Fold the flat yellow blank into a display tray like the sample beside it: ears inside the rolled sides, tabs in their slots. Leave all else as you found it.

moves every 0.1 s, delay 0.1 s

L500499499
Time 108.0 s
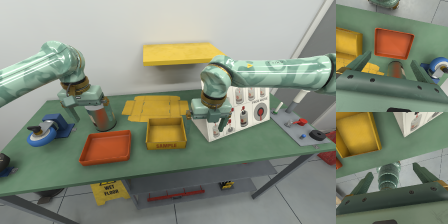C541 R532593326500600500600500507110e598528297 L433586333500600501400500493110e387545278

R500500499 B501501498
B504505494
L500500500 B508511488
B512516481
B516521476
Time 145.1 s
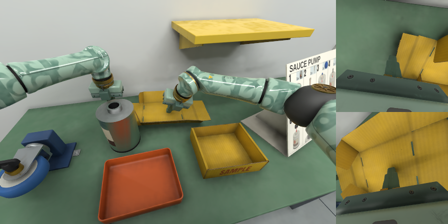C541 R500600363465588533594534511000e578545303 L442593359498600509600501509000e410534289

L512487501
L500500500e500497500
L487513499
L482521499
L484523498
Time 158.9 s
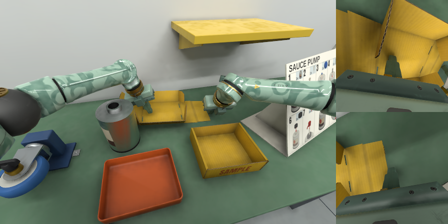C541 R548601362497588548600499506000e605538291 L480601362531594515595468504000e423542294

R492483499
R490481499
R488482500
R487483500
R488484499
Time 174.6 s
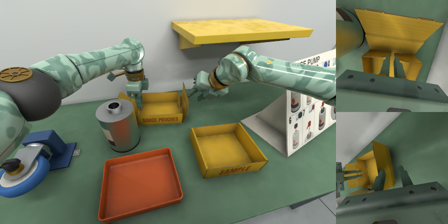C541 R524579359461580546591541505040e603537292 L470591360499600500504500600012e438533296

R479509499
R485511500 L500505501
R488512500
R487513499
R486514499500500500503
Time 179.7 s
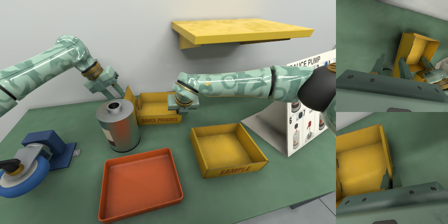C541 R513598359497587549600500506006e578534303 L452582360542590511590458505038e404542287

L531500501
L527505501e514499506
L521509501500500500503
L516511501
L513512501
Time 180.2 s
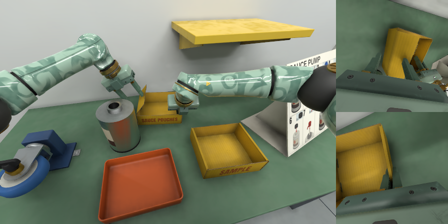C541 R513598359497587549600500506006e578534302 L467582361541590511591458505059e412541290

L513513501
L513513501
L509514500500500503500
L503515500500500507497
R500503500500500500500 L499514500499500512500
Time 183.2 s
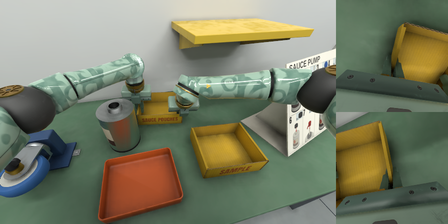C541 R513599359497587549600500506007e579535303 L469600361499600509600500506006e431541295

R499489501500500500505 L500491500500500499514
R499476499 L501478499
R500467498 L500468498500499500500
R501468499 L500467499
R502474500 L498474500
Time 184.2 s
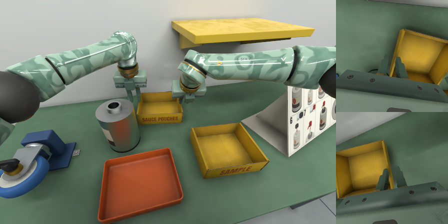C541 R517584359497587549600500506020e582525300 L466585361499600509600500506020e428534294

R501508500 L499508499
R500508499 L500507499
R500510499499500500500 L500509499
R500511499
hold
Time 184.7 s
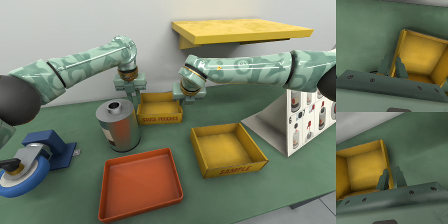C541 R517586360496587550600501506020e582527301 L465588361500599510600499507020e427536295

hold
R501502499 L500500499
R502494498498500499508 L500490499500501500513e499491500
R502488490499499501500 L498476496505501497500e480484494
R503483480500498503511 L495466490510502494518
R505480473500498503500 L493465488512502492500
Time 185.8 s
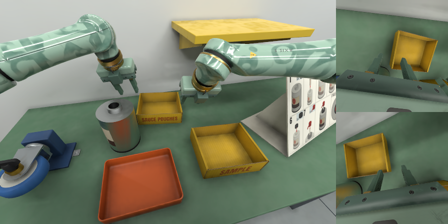C541 R520574346487587548599509511051e595521294 L463571357512595529599487502050e408529288

hold
L500500499
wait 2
R500500499
hold
R501499499
hold
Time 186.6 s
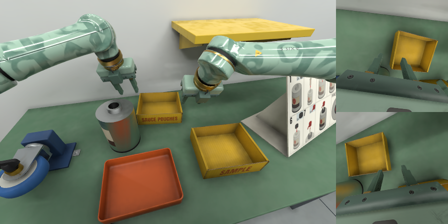C541 R521573345487587547599509511051e595521294 L463571357512595528599487502050e408529288

R500499499
hold
hold
hold
hold
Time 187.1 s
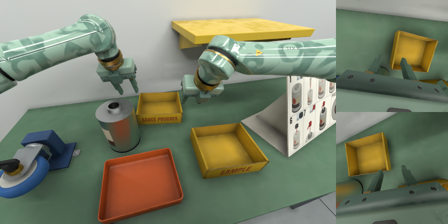C541 R521573345487587547599509511051e596521294 L463571357512595528599487502050e408529288

hold
hold
hold
hold
hold
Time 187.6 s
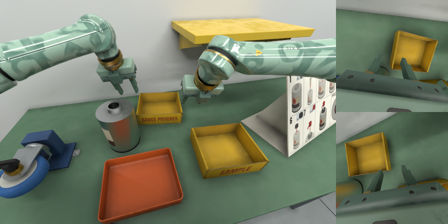C541 R521573345487587547599509511051e596521294 L463571357512595528599487502050e408529288

done
